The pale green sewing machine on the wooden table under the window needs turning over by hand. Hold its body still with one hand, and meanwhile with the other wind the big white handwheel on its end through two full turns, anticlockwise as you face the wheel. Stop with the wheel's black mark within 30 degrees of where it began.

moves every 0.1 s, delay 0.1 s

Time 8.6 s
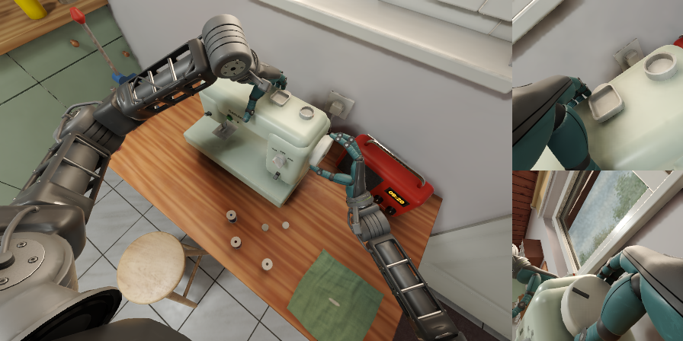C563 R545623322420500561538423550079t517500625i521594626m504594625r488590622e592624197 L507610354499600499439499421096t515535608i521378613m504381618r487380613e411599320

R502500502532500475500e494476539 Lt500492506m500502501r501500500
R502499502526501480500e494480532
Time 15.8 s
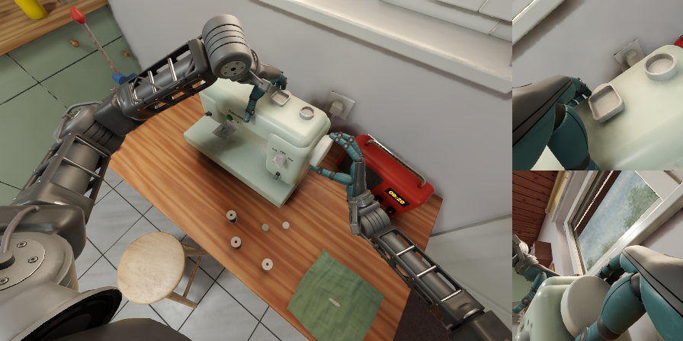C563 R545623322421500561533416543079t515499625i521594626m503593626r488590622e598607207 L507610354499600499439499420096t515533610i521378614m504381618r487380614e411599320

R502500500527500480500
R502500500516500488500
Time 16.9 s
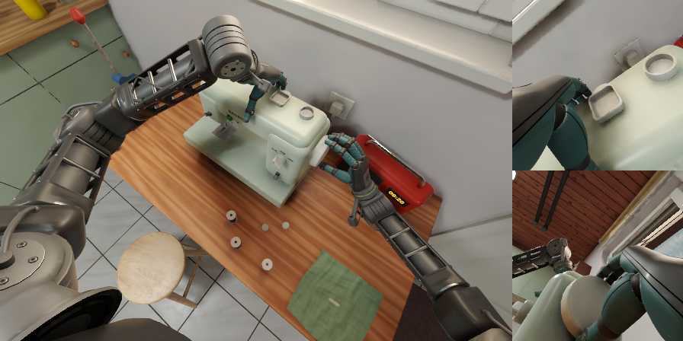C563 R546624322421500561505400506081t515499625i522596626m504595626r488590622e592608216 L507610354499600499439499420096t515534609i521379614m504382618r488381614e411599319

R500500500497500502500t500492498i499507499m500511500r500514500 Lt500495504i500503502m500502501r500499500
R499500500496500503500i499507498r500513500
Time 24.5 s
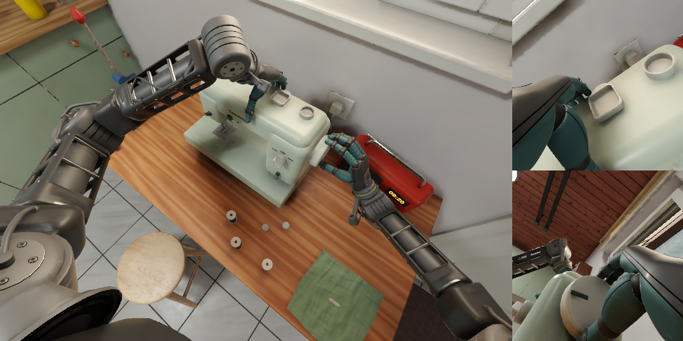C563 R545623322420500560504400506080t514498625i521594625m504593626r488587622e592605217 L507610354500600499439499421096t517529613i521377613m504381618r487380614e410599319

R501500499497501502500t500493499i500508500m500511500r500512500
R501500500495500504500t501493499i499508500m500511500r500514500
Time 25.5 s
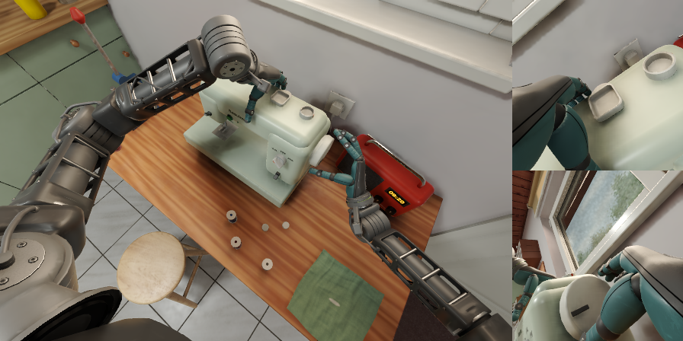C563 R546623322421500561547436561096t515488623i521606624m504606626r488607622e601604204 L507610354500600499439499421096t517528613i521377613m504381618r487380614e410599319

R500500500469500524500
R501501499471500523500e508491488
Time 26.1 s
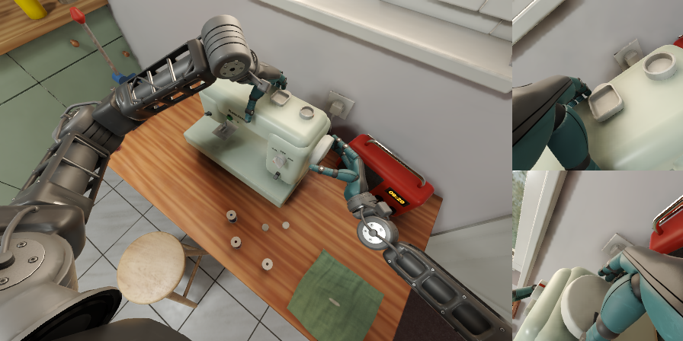C563 R546623322420499561560513579096t515488623i521606624m504606626r488607622e607596196 L507610354500600499439499421096t517528613i521377613m504381618r487380614e410599319

R501500500467500524500
R500500500465500526500
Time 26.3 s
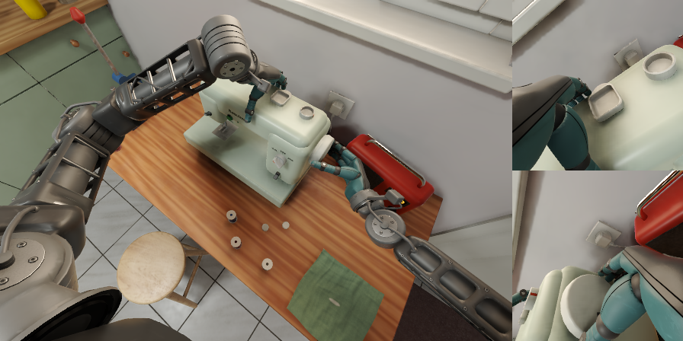C563 R546623322420499560555539574096t515488623i521606624m504606626r488607622e608586199 L507610354500600499439499421096t517528613i521377613m504381618r487380614e410599319

R501500501464500527500
R501500500463500528500
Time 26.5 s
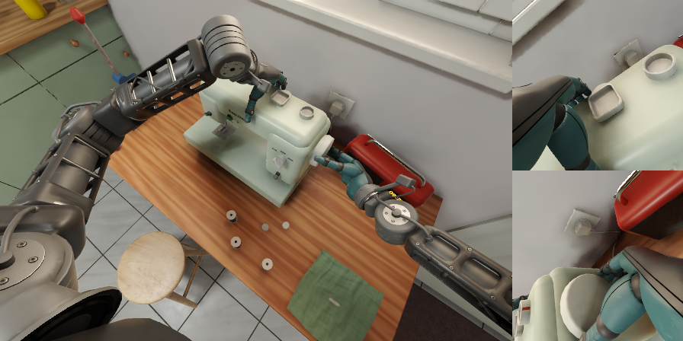C563 R545624322420499560548559565096t515488623i521606624m504606626r488607622e608572203 L507610354500600499439499421096t517528613i521377613m504381618r487380614e410599319

R502499500463500528500
R501499501463500527500
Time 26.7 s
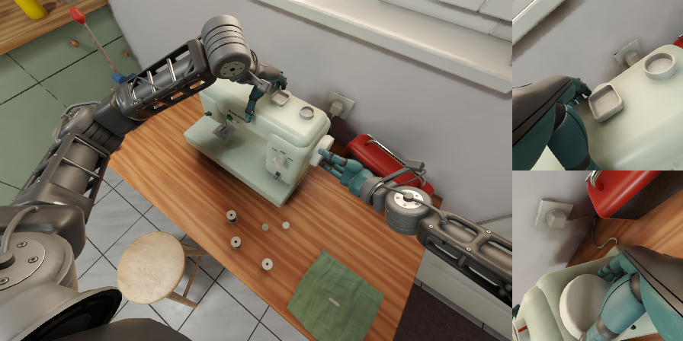C563 R546624322420499560530586541096t515488623i521606624m504606626r488607622e604560208 L507610354500600499439499421096t517528613i521377613m504381618r487380614e410599319

R500499501467499524500
R499499500474499519500e488495515
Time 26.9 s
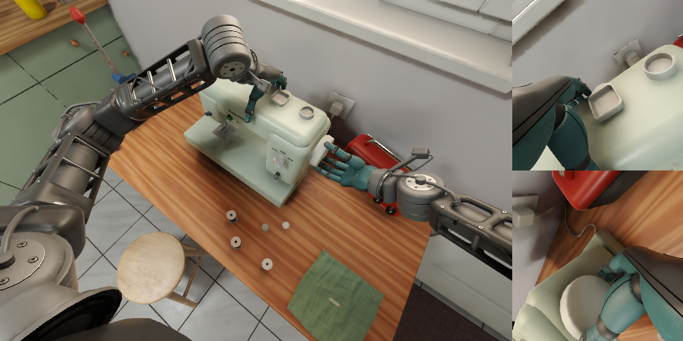C563 R546623322421499561516596523096t515488623i521606624m504606626r488607622e599552213 L507610354500600499439499421096t517528613i521377613m504381618r487380614e410599319

R500501499485500511500
hold
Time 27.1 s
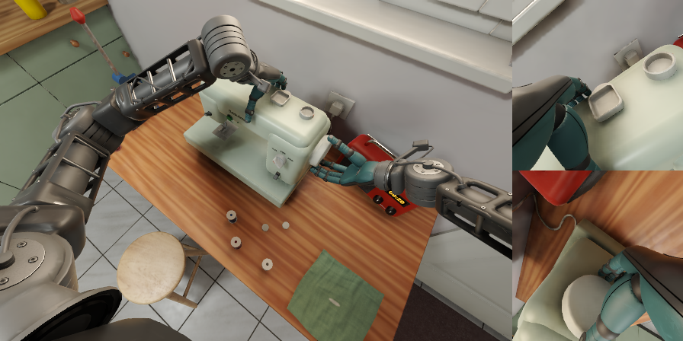C563 R546623322421500561497600497096t515488623i521606624m504606626r488607622e596550216 L507610354500600499439499421096t517528613i521377613m504381618r487380614e410599319

R500501499
hold
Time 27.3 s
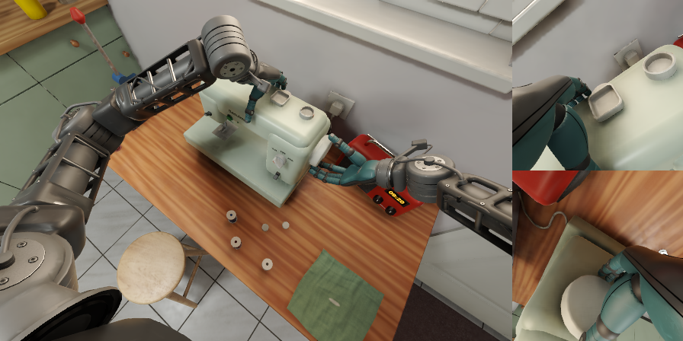C563 R546623322421500561493599492096t515488623i521606624m504606626r488607622e596551217 L507610354500600499439499421096t517528613i521377613m504381618r487380614e410599319

Rt500505501i500495501m500494499r500494500
Rt500511501i500488501m500488499r500488500
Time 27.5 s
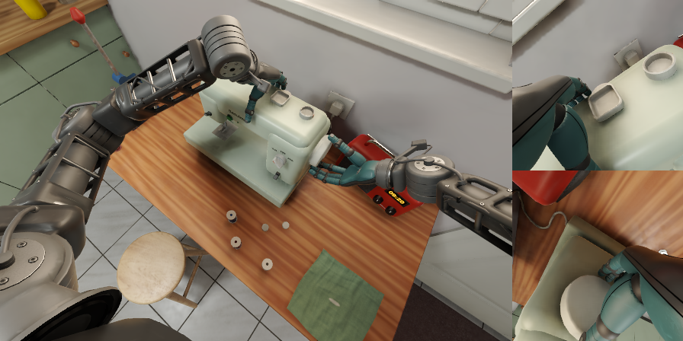C563 R546624322421500561494599492096t515488623i521606624m504606626r488607622e596551217 L507610354500600499439499421096t517528613i521377613m504381618r487380614e410599319

R500500500501500499500t500508501i500487501m500488500e503504498 L500508500
Rt500506500i500495500m500494500r500497499e504506497 L500508499
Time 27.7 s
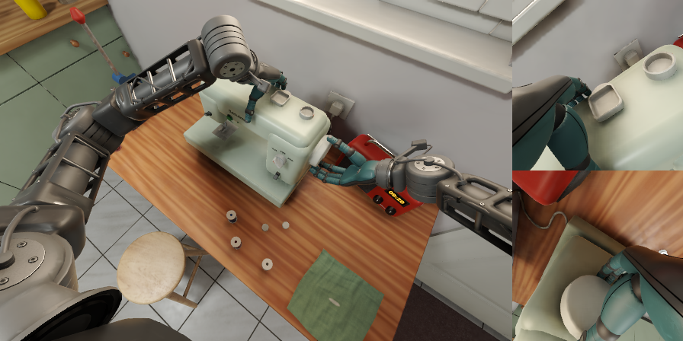C563 R546624322421500561494599492086t515496624i521597625m504597625r488598622e596551217 L507610354500600499439499421096t517528613i521377613m504381618r487380614e410599319

R501500499502500499500m500499500r500495500
R501500499503500498500t500508501i500496501m500498500r500494500 L500508499
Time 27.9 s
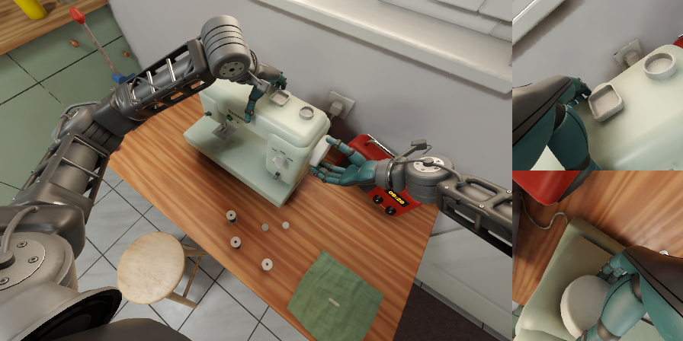C563 R546623322421500561495600493082t515498624i521595625m504595625r488596622e597552216 L507610354500600499439499421096t517528614i521376613m504380618r487380614e410599319

R500500499505500496500t501516501i500490501m500495500
R500500499512500491500t501521501i499486501m500493500
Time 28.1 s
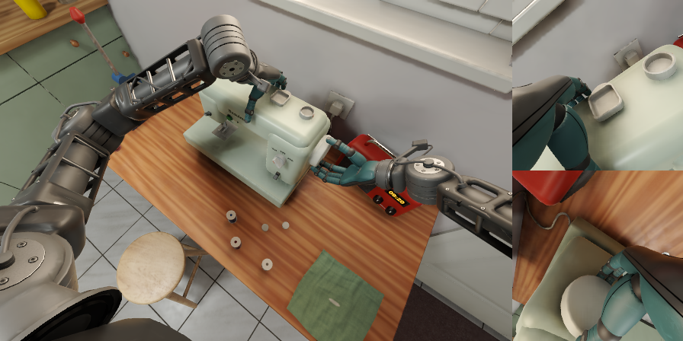C563 R546623322421500561496600496081t515499624i521595625m504595625r488591622e597552216 L507610353500600499439499421096t517528614i521376613m504380618r488380613e410599319

R500500499518500486500
R500501499522500483500t501521501i500486501m500492500r500498500
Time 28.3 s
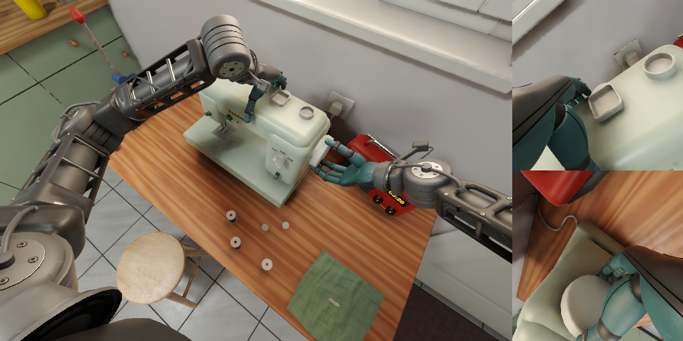C563 R546623322421500561504600506079t515500625i521595625m504594625r488590622e598552214 L507610353500600499439499421096t517528614i521376613m504380618r487380613e410599319

R500501500525500481500
R500501500529500478500t500521500
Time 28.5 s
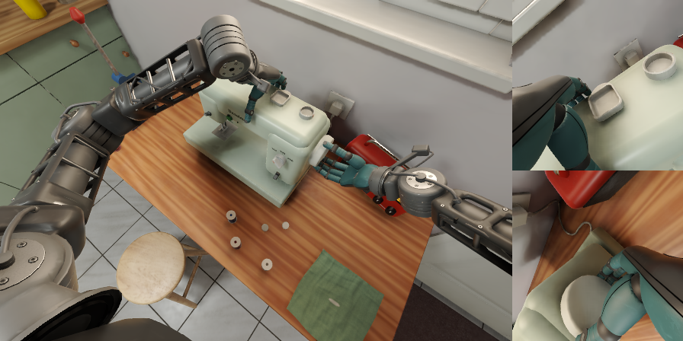C563 R546623322420500561516596522079t515500625i521594626m504593625r488589622e601554211 L507610353500600499439499421096t517528614i521376613m504380618r487380613e410599319

R500500500533500475500
R500500499535501473500
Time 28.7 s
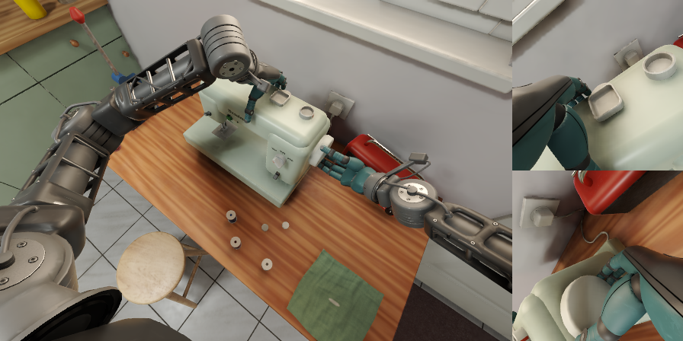C563 R546623322420500560531585542079t515500625i521594626m504593625r488588622e604559208 L507610353500600499439499421096t516528614i521376613m504380618r487379613e410599319

R500500499536501472500e512556482 Le496501498
R500500500537501472500
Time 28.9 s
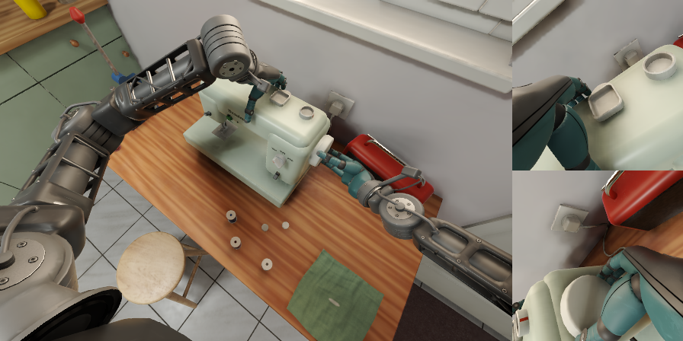C563 R546623322420500560546565561079t516500625i521594626m504593625r488588622e607567205 L507610353500600499439499421096t516528614i521376613m504380618r487379613e410599319

R501500500536501472500
R501500500535501474500
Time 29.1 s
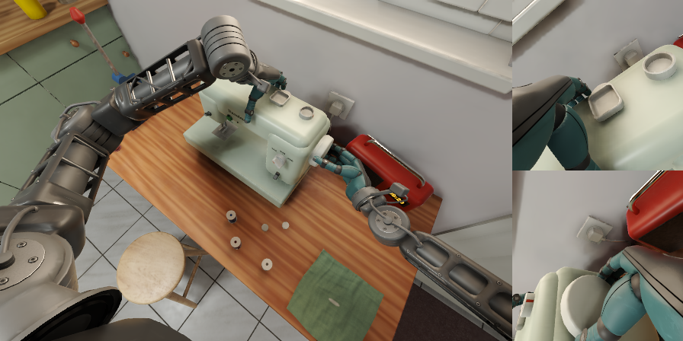C563 R546623322420500560556537574079t516500625i521594626m504593625r488588622e608580201 L507610353500600499439499421096t516528614i521376613m504380618r487379613e410599319

R501500500533500475500e491546493
R501501500533501475500
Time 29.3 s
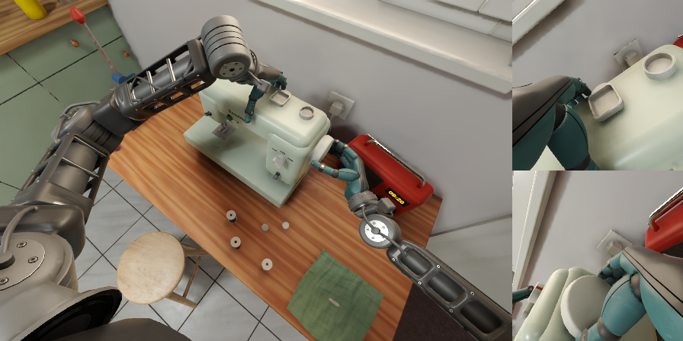C563 R546623322421500561561507579079t515500625i521594626m504593625r488588622e607593198 L507610353500600499439499421096t516528614i521376613m504380618r488379613e410599319

R501500500532501475500e491516510
R501500499532500476500t499522500
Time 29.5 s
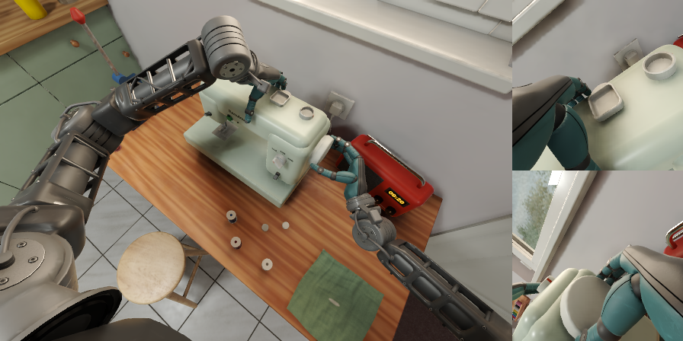C563 R546624322421500561560478577079t516499625i521593626m504593625r488588622e605600198 L507610353500600499439499421096t517528614i521376613m504380618r488379613e410599319

R501500500532500475500
R501500500534500475500
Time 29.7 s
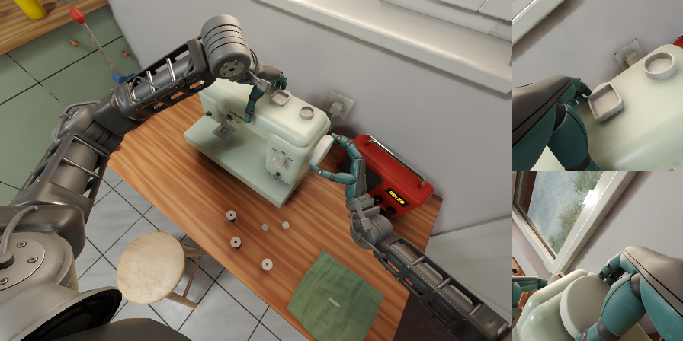C563 R546623322420500561553451570078t515499625i521593626m504593625r488588622e604601201 L507610353500600499439499421096t517528614i521376613m504380618r488379613e410599319

R501500499535500474500e485505525
R501500500536501472500
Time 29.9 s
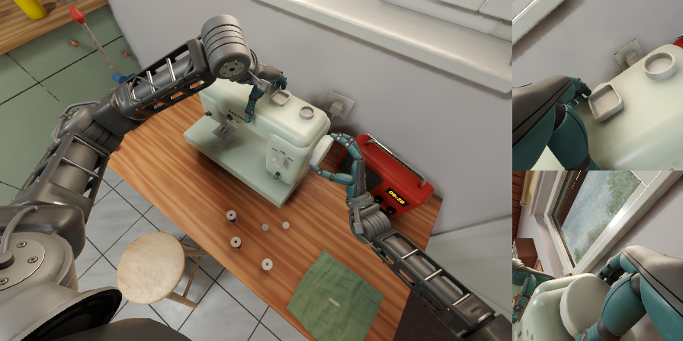C563 R546623322420500561545433559079t515499624i521593626m504592625r488588622e601604205 L507610353500600499439499421096t517528614i521376613m504380618r488379613e410599319

R501500500535501473500
R501501499531500477500t498522500
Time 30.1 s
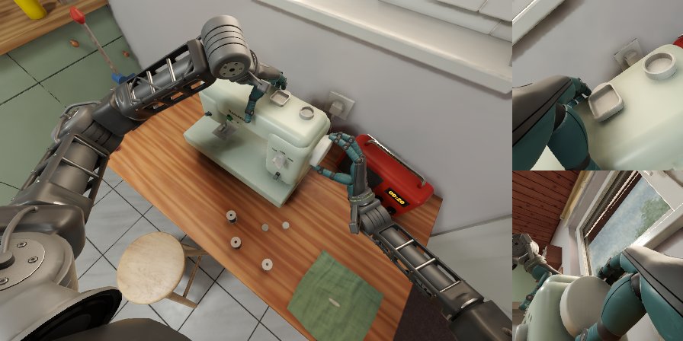C563 R546623322421500561525409533078t516499624i521593626m504593625r488588622e598604210 L507610353500600499439499421096t517528614i521376613m504380618r488379613e410599319

R501501499524500482500
R501501499514501490500
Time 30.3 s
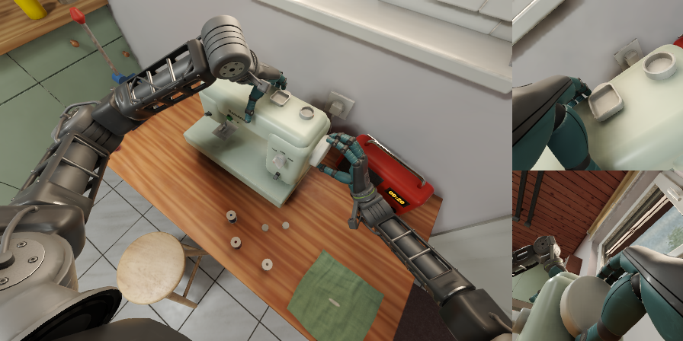C563 R546623322420500560511402514078t515500625i521594626m504593625r488588622e594605215 L507610353500600499439499421096t517528614i521376613m504380618r488379613e410599319

R501500500505501496500
hold
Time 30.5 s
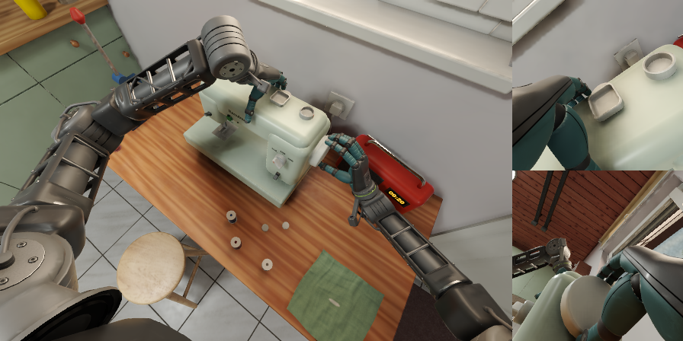C563 R546623322420500561505400506078t514500624i522594626m504593625r488588622e592606217 L507610353500600499439499421096t517528614i521376613m504380618r488379613e410599319

hold
Rt500511501i499493501m500496500 L500507499t499500500i500503502m500502501r500501501
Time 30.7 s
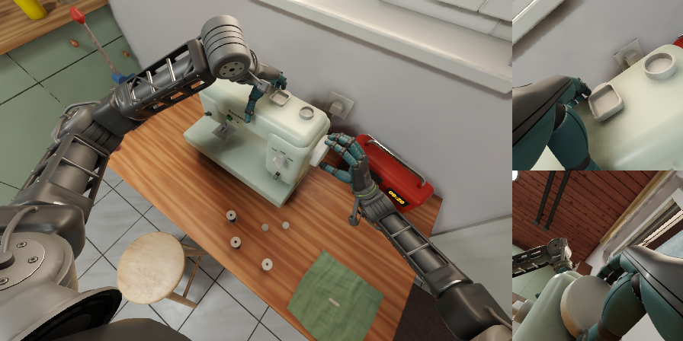C563 R546623322420500561504400506078t514500624i522594626m504593625r488588622e592605217 L507610353500600499439499421096t517528614i521376613m504380618r488379613e410599319

Rt499500500i499500500m499500500 L500506499t501500500i500500501m500500501r500500501
R502500499t500498500i500502500m500502500r500502500 L500503499t500503498i500498498m500498498r500498498
R503500498t500496500i500504500m500504500r500505500 L500499499t500505497i500497497m500496497r500497497
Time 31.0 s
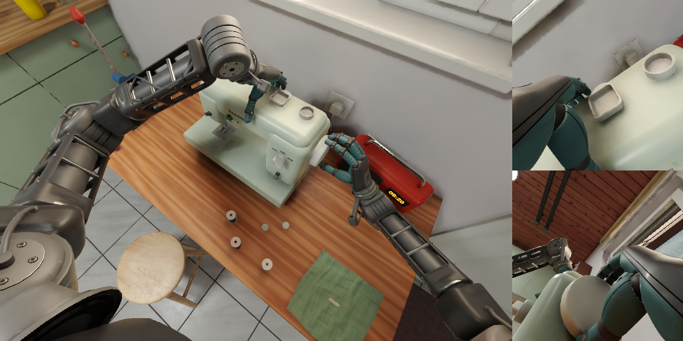C563 R546623322421500561504400506080t514499624i522595626m504594626r488588622e592605217 L507610353500600499439499421096t517528614i521375612m504379618r488378613e410599319

R505500496t500491499i500509499m500511500r500517500 L500493499t500507493i500494493m500489489r500489490
R505499493t501490499i500509499m500511500r500514500 L500486500t500506494i500495495m500491491r500492493
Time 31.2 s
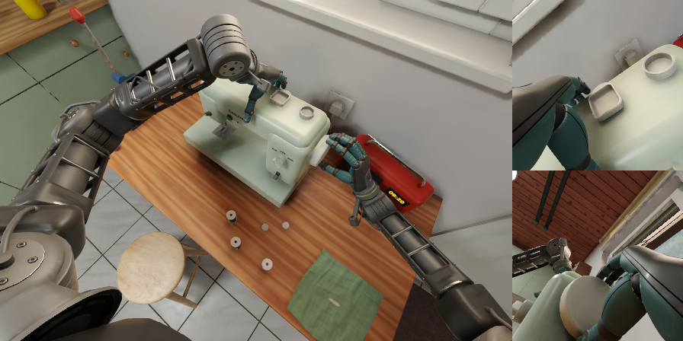C563 R546623322421500561504400506083t514498624i522596626m504595626r488589622e592605217 L507610353499600499439499421096t516531612i521374611m504378617r488378612e410599320

R504496486r500509499 L500478500t499503495i500498497m500495494r500495495
R503492478r500504499 L500473500t499501499i500501500m500499499
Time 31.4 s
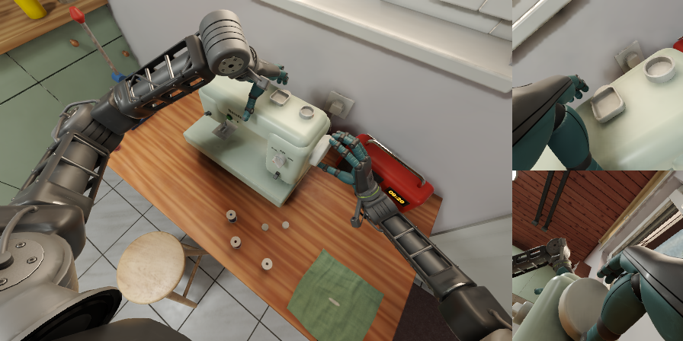C563 R547623320421500561505400506096t515490624i522604625m504604626r488603622e593605216 L507607353500600499439499421096t516536607i521369606m504370609r487369605e411598320

R501489472r500503500e520488476 L501473500t499499500i500501501
R499489471 L500474501
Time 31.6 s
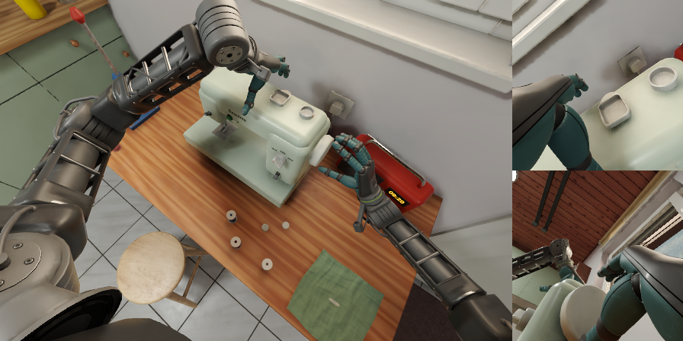C563 R548622316421500561505400506096t515488623i522604625m504606626r488605621e597604212 L507601353500600500439500421096t516537605i521370606m504369608r487369604e412596321

R497490476 L500478501
R497493482 L500484500
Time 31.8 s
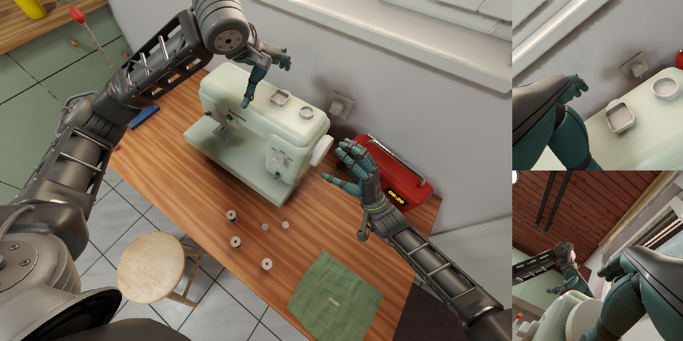C563 R548619310421500561505400506096t515488623i522604625m504606626r488607622e601601206 L507596353500600500439500421096t515536606i521370607m504369608r487369604e414595322

R498496490 Lm500501500
L500497500
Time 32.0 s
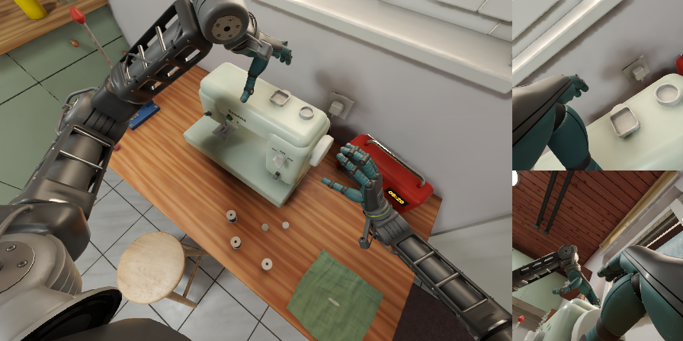C563 R547618306421500561505400506096t515488623i522604625m504606626r488607622e603600203 L507593353500600500439500421096t515536606i521370607m504369608r487369604e416593323

hold
hold
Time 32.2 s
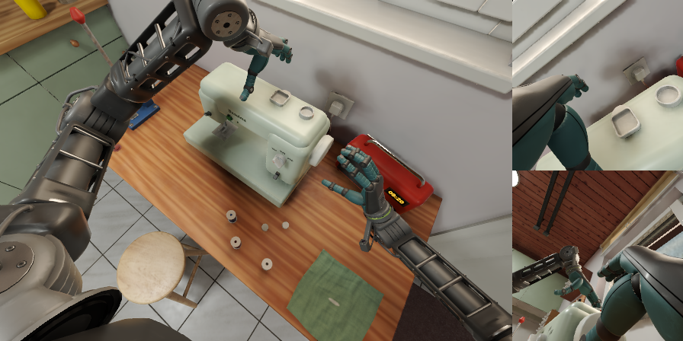C563 R547617305421500561505400506096t515488623i522604625m504606626r488607622e604600202 L507592353500600500439500421096t515536606i521370607m504370608r487369604e416593323

hold
R500500500
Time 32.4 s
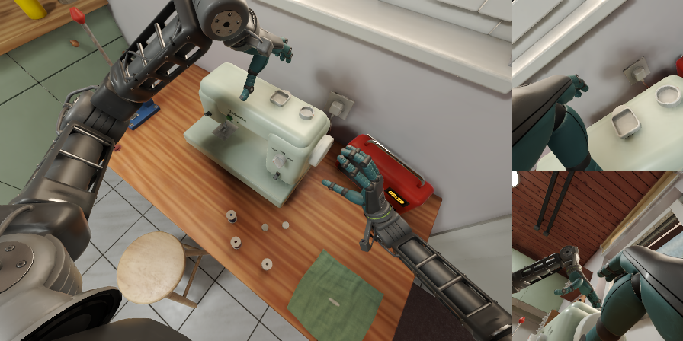C563 R547617305421500561505400506096t515488623i522604625m504606626r488607622e604600202 L507592353500600500439500421096t515536606i521370607m504370608r487369604e416593323

hold
hold
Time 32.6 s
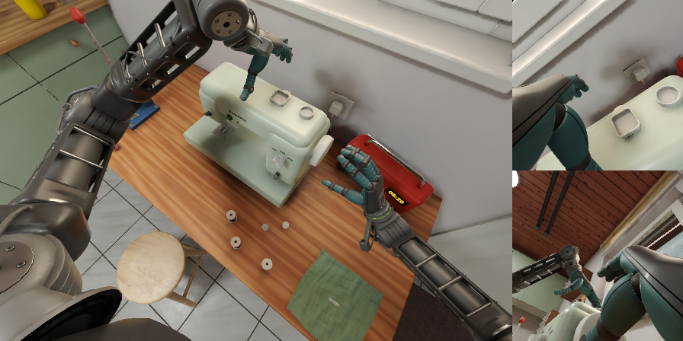C563 R547617305421500561505400506096t515488623i522604625m504606626r488607622e604600202 L507592353500600500439500421096t515536606i521370607m504370608r487369604e416593323

hold
hold
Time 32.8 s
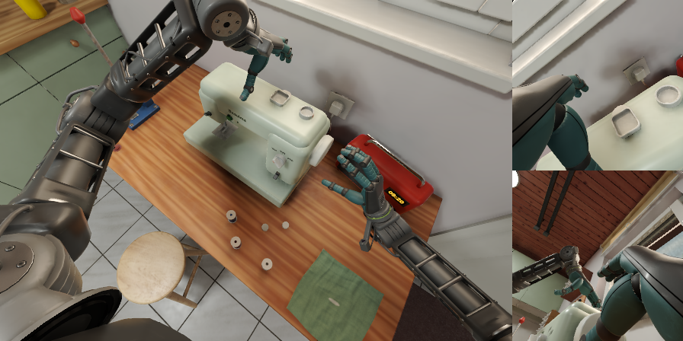C563 R547617305421500561505400506096t515488623i522604625m504606626r488607622e604600202 L507592353500600500439500421096t515536606i521370607m504370608r487369604e416593323

hold
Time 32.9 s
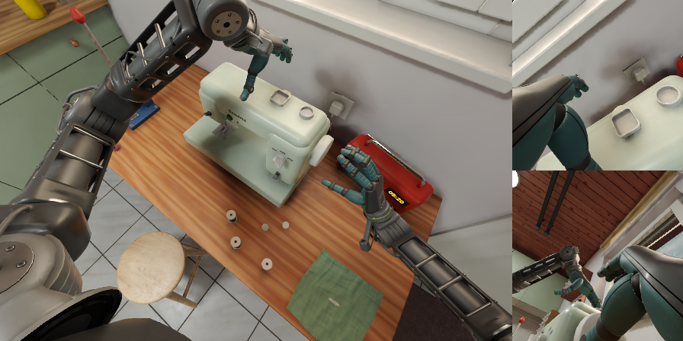C563 R547617305421500561505400506096t515488623i522604625m504606626r488607622e604600202 L507592353500600500439500421096t515536606i521370607m504370608r487369604e416593323

hold
hold
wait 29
done
